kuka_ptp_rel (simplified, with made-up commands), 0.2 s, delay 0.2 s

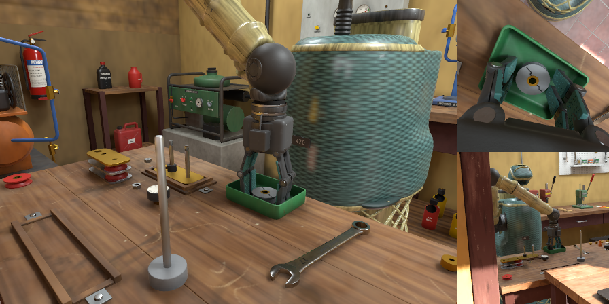R joints 136 9 60 123 -55 -54 68, 477 129 824, 0 0 -100, -37 93 0, 61. Torso joints 416. Camera 880 506 1075, -60 -74 -30, -77 63 0

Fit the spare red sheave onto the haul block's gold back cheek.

PTP_REL {A1 0.55, A2 0.35, A3 0.56, A4 -0.14, A5 0.83, A6 -0.71, A7 -0.43}
GRIP(62.1)
